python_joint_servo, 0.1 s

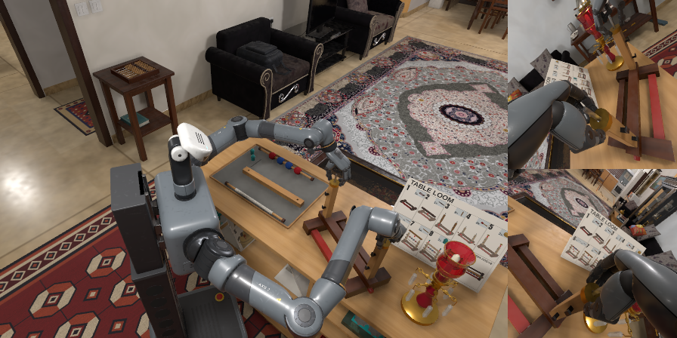R joints 59 69 -39 99 75 -72 22, 662 -261 291, -1 0 -100, 95 32 0, 30, tips 11 24 123, 26 69 124, 6 72 124, -14 43 56. L joints 78 52 -56 92 88 -67 4, 656 61 293, 0 1 -100, -63 78 1, 26, tips 20 -26 123, 26 -74 125, 6 -63 122, -14 -43 56. Torso joints 571. Base. Camera 3 -766 1223, 25 70 -66, 95 -32 2
right.servo_j([1.022, 1.211, -0.680, 1.732, 1.315, -1.253, 0.382])
right.gripper.move(0.030)
right.move_thumb(0.011, 0.024, 0.123)
right.move_index(0.026, 0.069, 0.124)
right.move_middle(0.006, 0.072, 0.124)
right.move_ring(-0.014, 0.043, 0.056)
left.servo_j([1.365, 0.914, -0.975, 1.601, 1.535, -1.169, 0.071])
left.gripper.move(0.026)
left.move_thumb(0.020, -0.026, 0.123)
left.move_index(0.026, -0.074, 0.125)
left.move_middle(0.006, -0.063, 0.122)
left.move_ring(-0.014, -0.043, 0.056)
torso.move(0.571)
base.move(0.000, 0.000, 0.000)

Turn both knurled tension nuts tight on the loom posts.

right.servo_j([1.035, 1.184, -0.641, 1.627, 1.500, -1.262, 0.014])
right.gripper.move(0.016)
right.move_thumb(0.022, 0.051, 0.114)
right.move_index(0.025, 0.058, 0.121)
right.move_middle(0.006, 0.058, 0.120)
right.move_ring(-0.013, 0.043, 0.056)
left.servo_j([1.384, 0.944, -1.044, 1.705, 1.341, -1.169, 0.476])
left.gripper.move(0.008)
left.move_thumb(0.017, -0.050, 0.116)
left.move_index(0.024, -0.054, 0.120)
left.move_middle(0.006, -0.057, 0.120)
left.move_ring(-0.013, -0.043, 0.056)
